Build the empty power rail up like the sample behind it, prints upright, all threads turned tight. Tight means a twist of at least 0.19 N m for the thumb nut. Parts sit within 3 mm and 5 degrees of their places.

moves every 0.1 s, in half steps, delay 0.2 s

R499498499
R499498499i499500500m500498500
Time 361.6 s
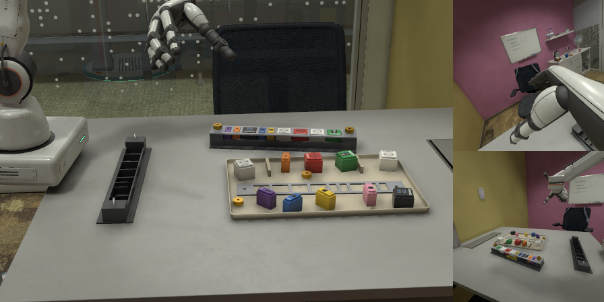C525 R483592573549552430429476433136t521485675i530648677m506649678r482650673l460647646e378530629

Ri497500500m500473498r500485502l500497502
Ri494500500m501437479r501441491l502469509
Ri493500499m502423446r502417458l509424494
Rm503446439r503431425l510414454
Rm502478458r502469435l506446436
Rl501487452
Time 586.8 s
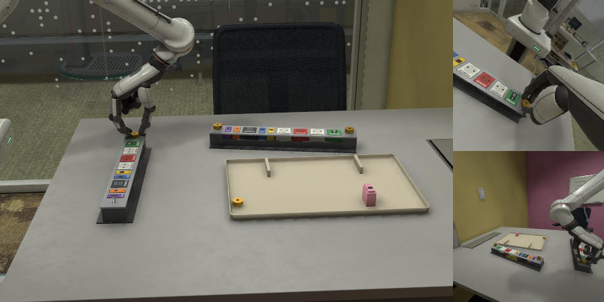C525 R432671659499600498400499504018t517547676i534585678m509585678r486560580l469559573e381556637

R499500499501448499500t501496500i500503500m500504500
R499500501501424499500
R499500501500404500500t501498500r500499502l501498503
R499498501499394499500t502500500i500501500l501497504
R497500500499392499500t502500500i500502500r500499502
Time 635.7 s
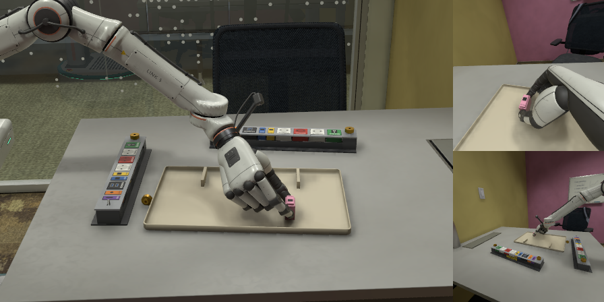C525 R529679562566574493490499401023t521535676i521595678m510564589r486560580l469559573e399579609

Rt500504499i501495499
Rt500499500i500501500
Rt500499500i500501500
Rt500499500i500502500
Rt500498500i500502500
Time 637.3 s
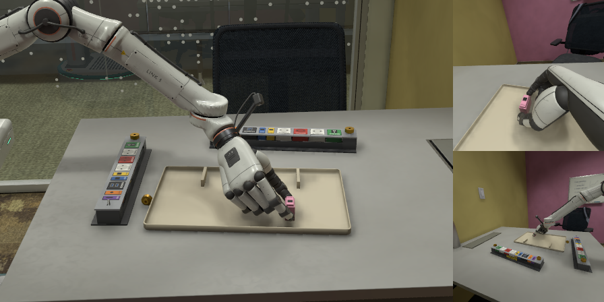C525 R529679561566575493490499401034t522528677i522605678m509562605r486557593l470556584e399579609

R489438500500498503500t500508500i500490499
R477434499501492510500t500512500i500488500
R453450500501478521500t500511500i500489500
R431470499500466533500t500506500i500494500
R428484499499462534500t500503499i500496499m500500499r500500499
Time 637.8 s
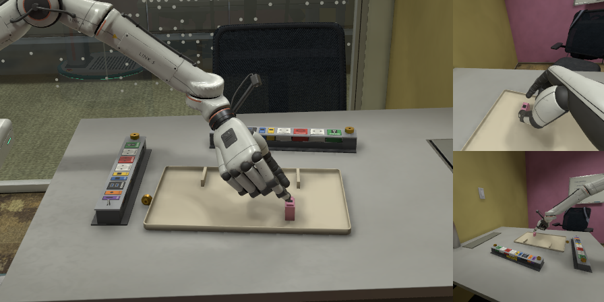C525 R525667562563578496495499400020t522537677i522595678m509562605r486557594l470556584e395570609

R438490500497464532500t499500500i499499500m500500501r499500500
R445496502495464532500t499503500i499497500m500500501
R448496502493464534500
R448496502489464535500t500503499i500497499m500500499
R448496502486462535500t501509498i501490498m500500496r500501497l500500497
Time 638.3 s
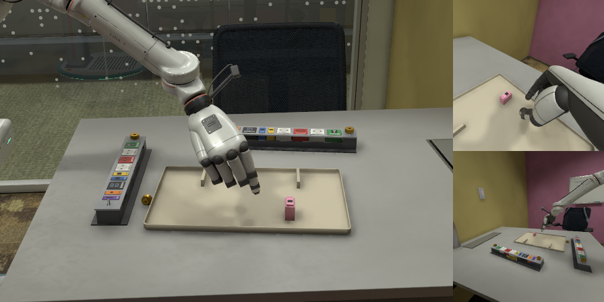C525 R507665563535593509529499404012t521543676i522590678m509561606r485557594l470556584e383555605

R447498505483460535500t500501500i500498500m500501500r501500500l501500500
R445498508480458535500t501505499i501495499m500500498r500500498l501500499
R444498511478458532500t500496501i499505501m500500502r500500502l500500502
R443498509475458529500t500497501
R443500509473458527500
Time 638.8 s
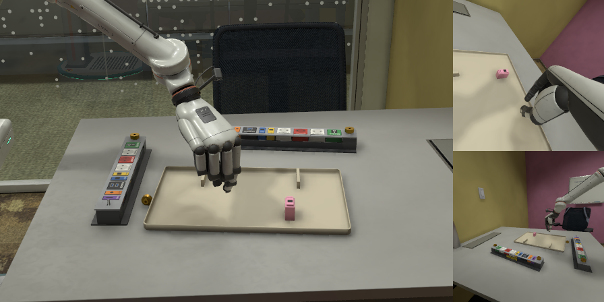C525 R490664563501600500562499421002t522549675i523583677m509562603r486557592l470556583e377550605

R442500511471458524500
R437500512468460524500l501500500
R433502513465460521500
R429504511467460517500
R426506511467460514500
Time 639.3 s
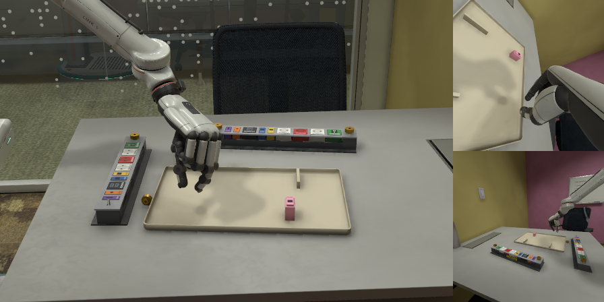C525 R473664565483593468588499452008t521545676i522587678m509562605r486557594l470556585e370543609

R425508510467464511500
R429514509471470507500
R442522505479478506500
R457530504486484505500
R477534502491492503500
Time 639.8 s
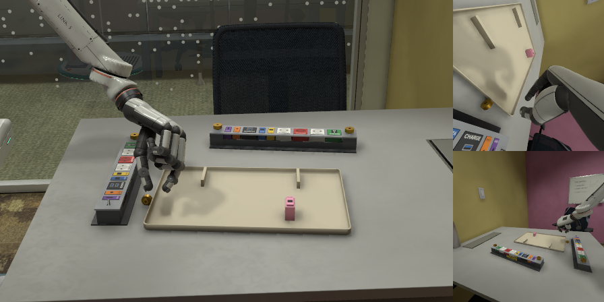C525 R455666566491577437599499485008t521545676i522587678m509562605r486557594l470556585e359536613

R492532500
R497522500
hold
hold
hold
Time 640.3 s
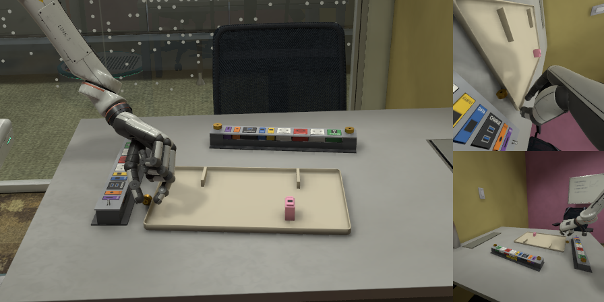C525 R451673566493574433599500490008t521545676i522587678m509562605r486557594l470556585e362538614

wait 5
R500512500
R500524500
R499530499
R499528499500498500500
R499524499
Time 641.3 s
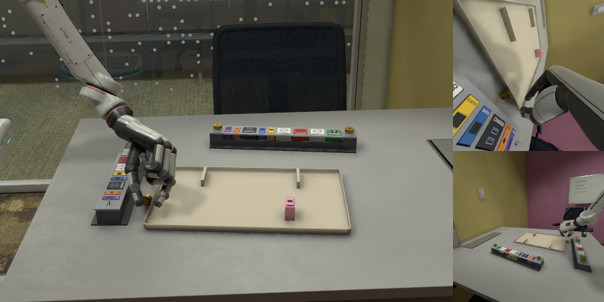C525 R451676566493574433599500490008t521545676i522587678m509562605r486557594l470556585e364539613

R500516500
R500508500
hold
hold
Rt500503500i500499500
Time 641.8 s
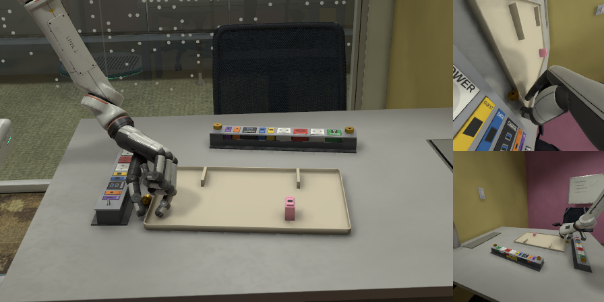C525 R451682566493574433600500491008t521545676i522587678m509562605r486557594l470556585e368542613

Rt500505500i500497500
Ri500496500
Rt500504500
Rt500499500i501496500
Ri501496500
hold
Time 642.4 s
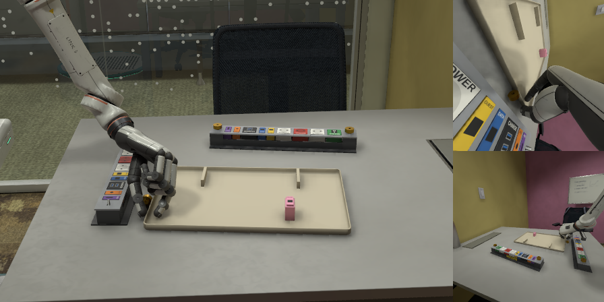C525 R451682566493574433600500491002t522549677i522583678m509562605r486557594l470556585e368542613

Ri500496500
Ri500496500
Ri500496500
Ri501496500
Rt500504499i500498499r500500499
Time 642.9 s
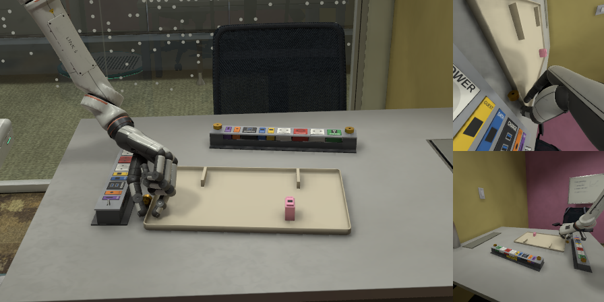C525 R451682566493574433600500491001t521548677i523578678m509562605r486557594l470556585e368542613

Rt500508498i501494498m500500496r500500496l500500497
Rt500507499i500497499l501500496
Rm500500495r500500496
Ri500498499m500500495r500500496l501501496
Rt501505499i501497499r500500496
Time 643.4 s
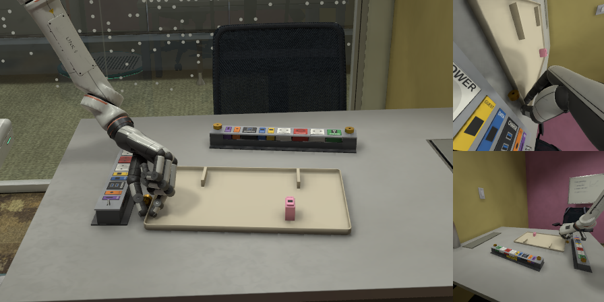C525 R451682566493574433600500491000t521551676i524573677m509562602r486557591l470556582e368542613

Ri501496499m500500496r500501496l500501497
Rt500504499i500497499m500500496r500501497l500501497
Ri500497499m500501497r500501497
R507500502t500504499i500496499r500502498
R514498503
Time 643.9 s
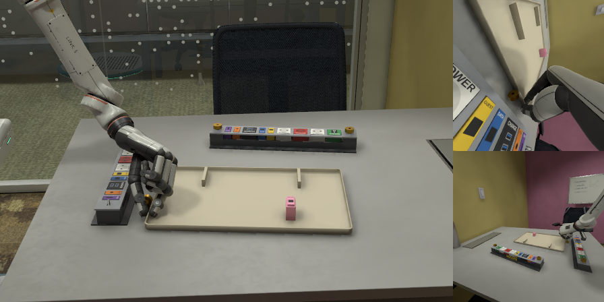C525 R451682566493574433600500491000t521552676i524573677m509562595r486558585l470557577e368542613

R521498505500498500500t501506498
R527498505t501507498m500500499r499501499l500501499
R532498505501498499500t501505498i500498499
R535498506501496499500t501505499
R541500506l501499501
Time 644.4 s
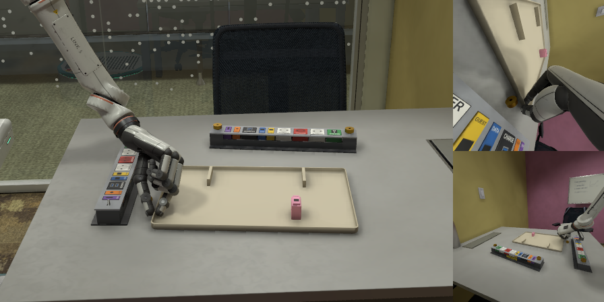C525 R456682567494574433600500491000t521551676i524572677m509563593r486560583l470558575e370543613

R545498507500496500500m500500501
R551498508500496500500
R553500508499496499500
R556500511500494497500
R555498512501494499500
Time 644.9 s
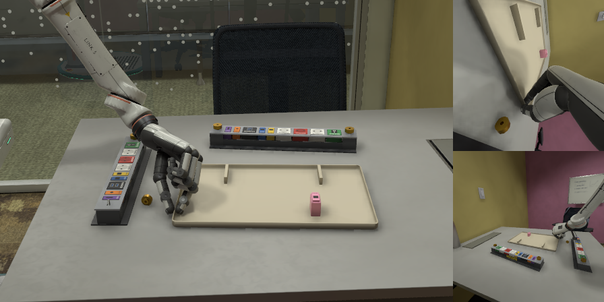C525 R467682569495574433600501494000t521551677i524572677m509563593r485560583l469558575e375547614

R553500510t501506498i501496499m500500499l500501499
R552500509501496499500t501507498m500500498r500500499
R549500509501494499500t501508498i501495498m500501497r500501498l500501498
R548500507499494499500t501509498i501494498m500501497r500501497
R542500507499496499500t501511497i501493497l500501498
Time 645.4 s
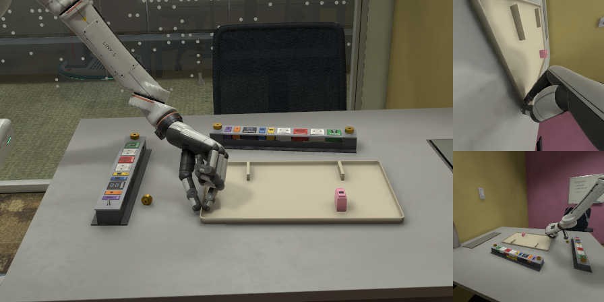C525 R483682571498574433600501497000t521551676i524572677m509563593r485560583l469558575e382553614

R535500506501496499500i501492497
R531500504m500500499
R524500502
R520500504499498499500
R515500502t501508498i501494498
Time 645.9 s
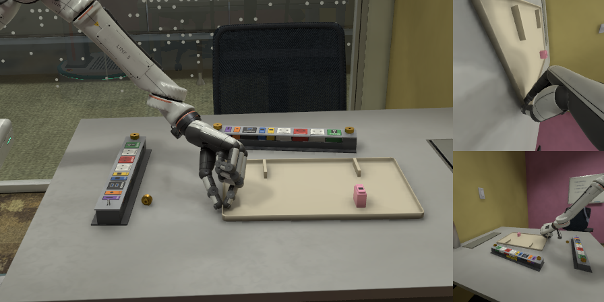C525 R494682573500574433600501501000t521552677i524571677m509564590r486561580l468560572e387558615

R508500500501498499500t500503499i500498499
R501500499501498499500t500499500i500501500
Rt500499500i500502500
Rt500498500i500502500
Rt500498500i499503500
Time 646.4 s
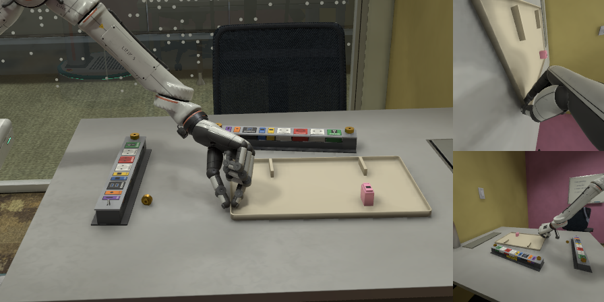C525 R498682574501574433600500502000t521551677i524572677m509564589r486561580l468560572e388560615

Rt501494500i499509501m500499503r500499502l500499502
Rt501493500i498516501m500500503r500498506l500500504
Rt500496500i497519501m500498509r500498505l501498505
Rt499500500i498516501m500499505r500498509l502497508
Rt500501500i499510500m500497507
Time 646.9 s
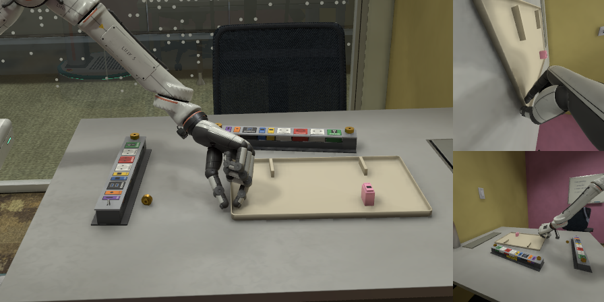C525 R498682574502574433600500502005t522545677i523580677m509563592r486559582l468559574e388560615

Rt500501500i499505500m500498506r500499506l501499505
Ri499501500r500500503
Ri500496501m499500503r500500502l500500502
Ri501493501m499501502
Ri501492500r500500501
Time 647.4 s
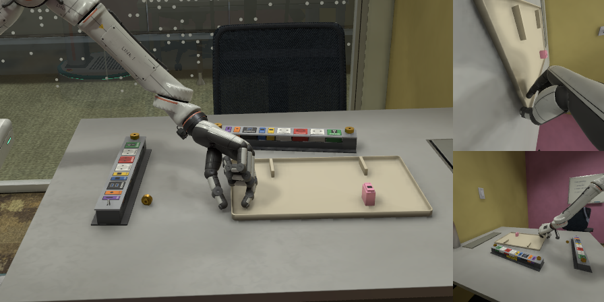C525 R498682574501574433600500502012t521545677i521597678m510560602r486557592l470556583e388560615

R497496500i501493499m500502502
R497480500i500494499
R497460500t500497500i500500499
R496444501500506500500i499503500
R487440501503514500500i499504500
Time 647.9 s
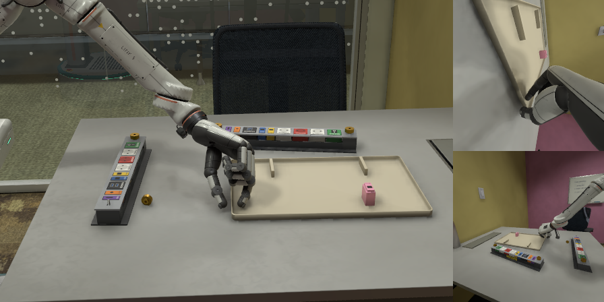C525 R498680573501574433600500502009t521545677i522587678m509561605r486557594l469556584e388559615

R470450503506530500500
R453466505507546499500
R450484508508552500500
R452490507508556500500i500501500m499500500
R453494505507558499500
